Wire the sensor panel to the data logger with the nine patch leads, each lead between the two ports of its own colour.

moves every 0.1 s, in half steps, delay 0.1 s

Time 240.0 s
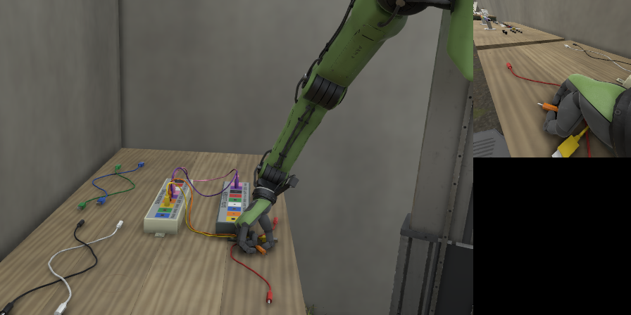C517 R520641516524589462416500446007t519531606i518563607m506543574r490540566e553537528

Ri500496501
Rt499503500i501496500
Rt499503500i501496500
Rt499499500i500500501
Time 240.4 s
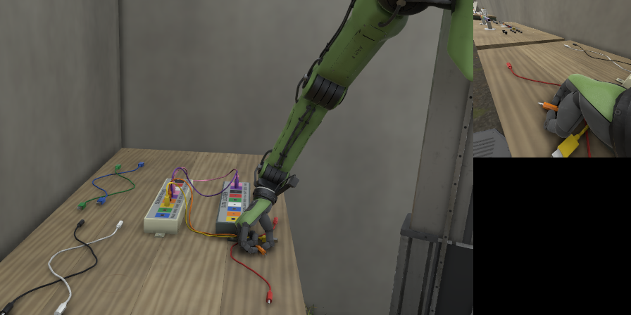C517 R521641516524589462416500446003t519533606i518559607m506543574r490540566e553537528

Rt499502499i500497499m500500499r500500499
Rt499506498i500495498m500500497r500500497
Rt500508497i501493497
Rm500500497r500500497
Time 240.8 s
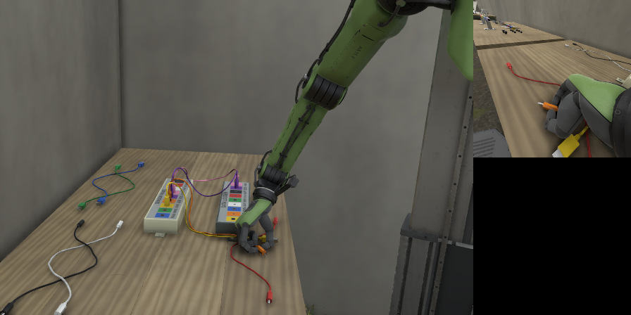C517 R521641516524589462416500446002t519533605i519558607m506543573r490540565e553537528

Rm500500497r500500497
Rm500500497
Rm500500497r500500497
hold
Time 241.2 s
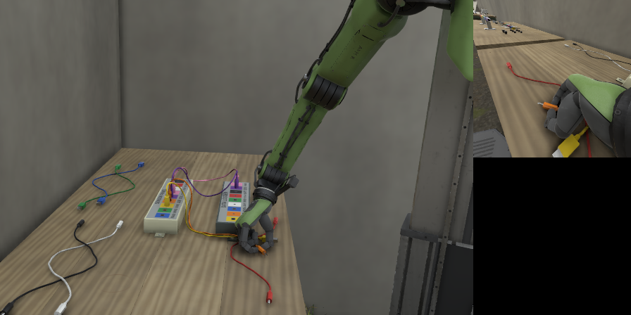C517 R521641516524589462416500446001t519534605i519557606m506543569r490540561e554537528

R502500498t499509497i501492497m500500497r500501497
R500490498498496500500t500514493i502487493m500500497
R500478498494492500500t501517491i503484491
R498466498492488500500m500501498r500501499
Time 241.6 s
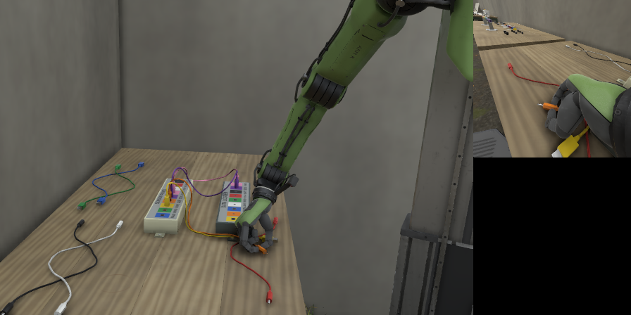C517 R521640516525589462417499444001t518535606i521557607m507544565r490541558e553537529

R494454496490484498500t502512494i500488494m500501498r500501498
R490438496490478498500t502508496i500492496m500501498
R486424496490470498500r500501499
R476410498494462496500t502510495i501490495
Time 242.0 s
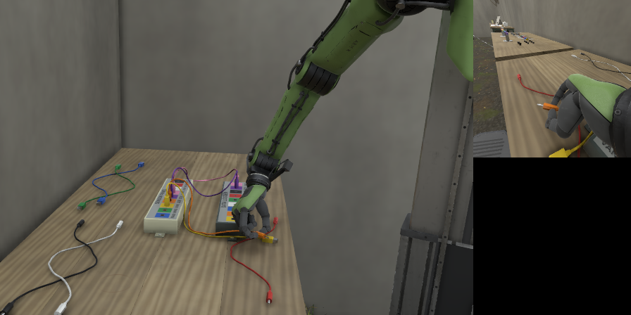C517 R519629516531586460426496433001t517535606i519557607m507545563r490542556e550530533

R468402500498456494500t502513494i502489494
R456408508500460496500t503515492i503487492
R442422524504466500500t503516491i503486491
R430444549512480508500t503518490i504484490
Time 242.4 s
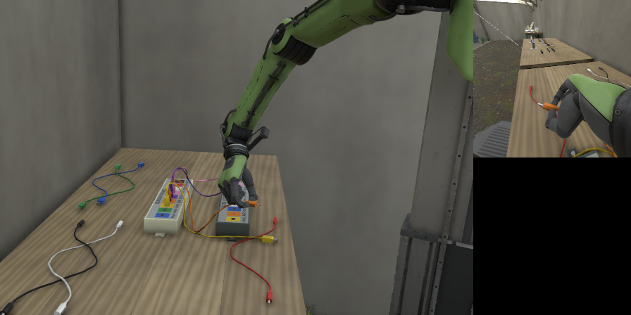C517 R511609518545584470449497414001t518535606i519557607m507545562r490543556e535513536

R427466565518490516500t503519489i504483489
R435494565524496522500
R444516552528500526500t502517491i503485491
R458536530528502524500t503517490i504484490
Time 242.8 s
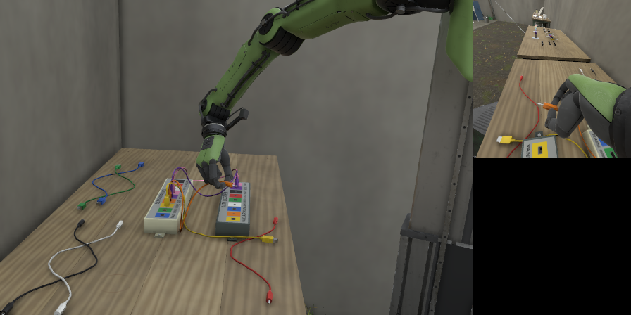C517 R496604531535593488456505410000t518535606i519557607m507545562r490543556e527507533

R470546508528504522500t503518489i504483489
R476548500526504518500
R478546498524506516500
R480542498524506516500
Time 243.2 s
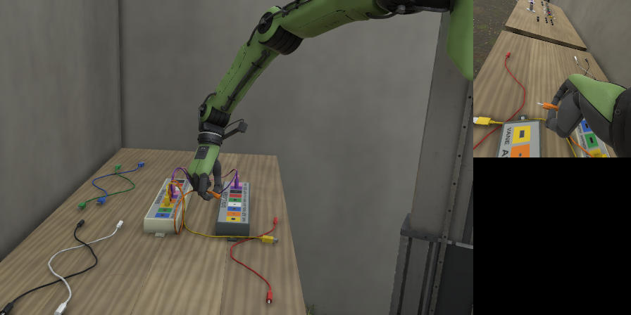C517 R489614534521598506452516414000t518535606i519557607m507545562r490543556e526507533

R484536498526506518500
R486532500526506516500
R486528500524506516500
R486524500526506516500t502516491i503485491
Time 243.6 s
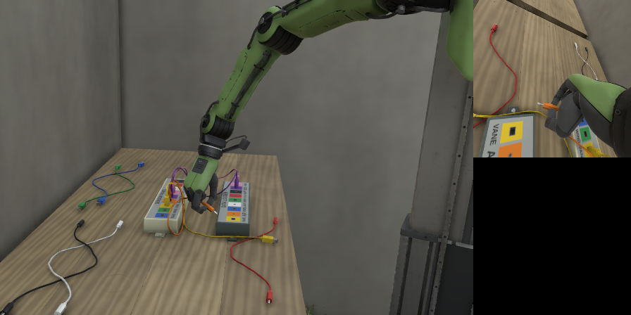C517 R485622535510597524445526420000t518535606i519557607m507545562r490543556e526507533

R490518500526506516500t502512494i502489494
R494512500524506514500t502508496i502492496m500501499r500501499
R496508500524508514500
R496504500526508516500
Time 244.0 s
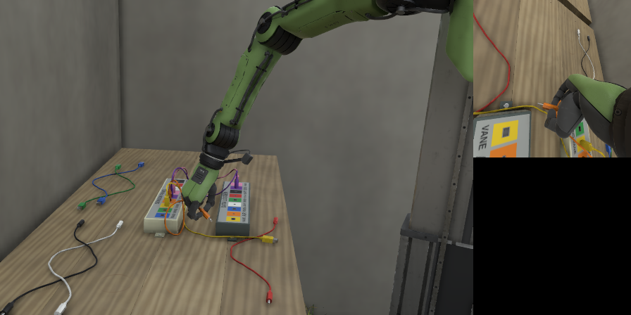C517 R483625536502591542439534429002t518535606i519557607m506545562r490544555e525507532

R498500500526506516500m500500501r500500501
R500494500524506514500
R502490502524508514500
R506486502524508514500
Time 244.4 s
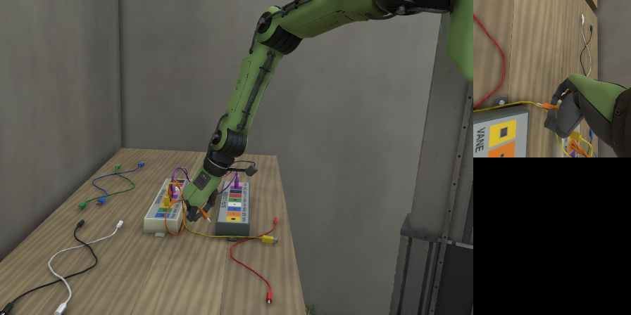C517 R482624536495581558431540439002t519534606i520557608m506546562r490544556e525507532

R508482500526508514500
R510476502526508514500
R512472502526508512500
R514468502526508512500
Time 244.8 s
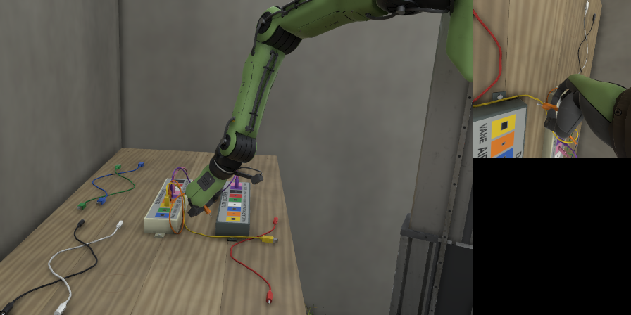C517 R484620537492568573423543452002t519534606i520557608m506546563r490544556e525507532

R516466500526508512500
R518462500526508512500
R520458500526510514500
R522452500526510514500t501510496i500491495
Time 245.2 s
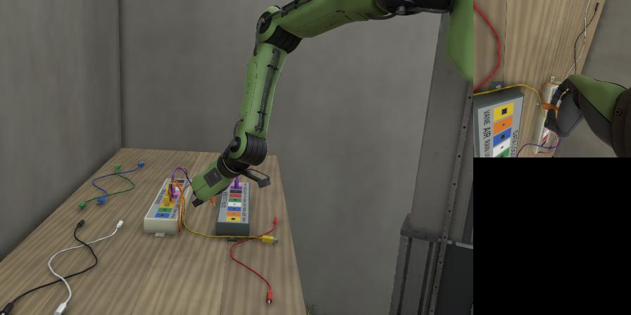C517 R487611538491552585417543465002t519534606i520557608m506546563r490544556e525507532

R524448500526510512500t502512495i501489494r500499500
R524446502526510514500t502514493i502488493
R522444508526512514500t502515491i502486491
R508454534526514516500t503517490i502484489
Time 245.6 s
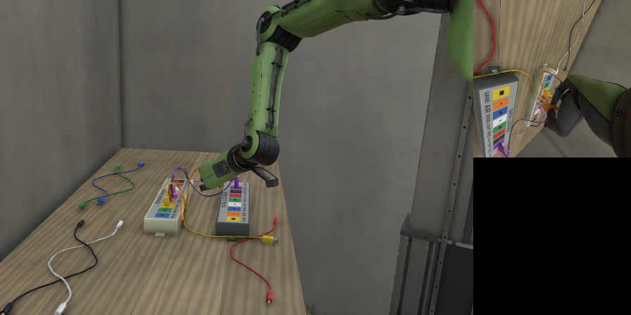C517 R492599538493534594411540479001t519535606i519557607m506546563r490543556e525506532

R494468560526520518500t503519489i504483489
R494490558520528522500t502517491i503485490
R500514540512536522500t501512494i502489494m500500499r500501499
R504538524504538520500
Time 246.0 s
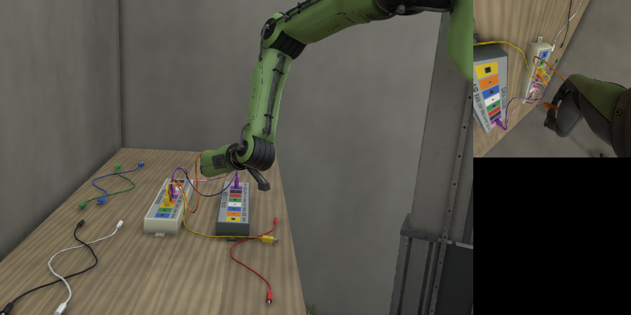C517 R493594549507518598404528502001t519535606i519557607m506546563r490543556e528510533

R508558516496536516500t501508496i501492496
R506562510490526510500t501510495i502490494
R502558506486514506500t500513493i503488493m500500501r500499501
R500548506486506502500t500515492i503486492
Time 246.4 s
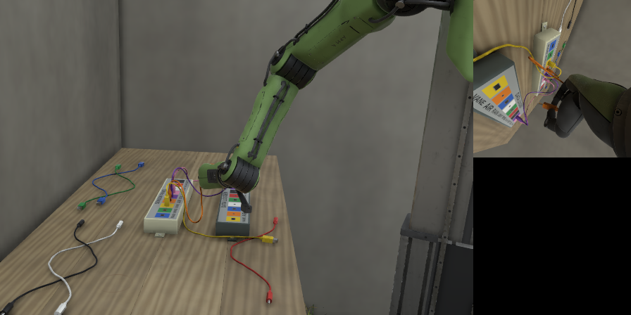C517 R495606552528523593405519524001t519535606i518557607m506546562r490544555e535526528

R502536504488504502500t501517491i504485491
R502520502t501516492i503485492
Rt501511495i502489495m500500499r500501499
Rt501509496i502491496
